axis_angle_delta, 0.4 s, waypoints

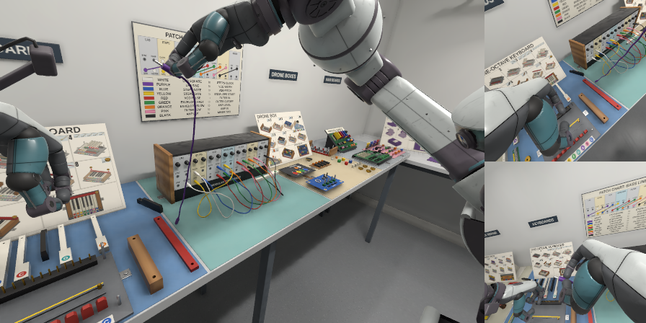R 605 279 443, 13 70 -71, 99 -17 1, 0, tips 24 46 133, 28 69 136, 9 56 78. L 626 465 236, -24 -12 -96, -95 23 21, 8, tips 24 -38 133, 26 -78 135, 9 -54 93. Base. Camera 226 441 450, 70 -62 -36, -64 -76 7

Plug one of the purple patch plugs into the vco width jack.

right position: -1.8 -11.2 0.4; rotation: -0.61 0.79 0.03 0.6; gripper: 0.0; thumb: 0.1 1.0 -0.5; index: 0.2 -1.1 -0.7; middle: 0.0 0.0 0.0
left position: 0.1 0.0 0.0; rotation: 0.86 0.51 -0.07 0.1; gripper: 0.8; thumb: 0.0 0.0 0.0; index: 0.0 -0.1 0.0; middle: 0.0 0.0 0.0
base: 0.0 0.0 0.0
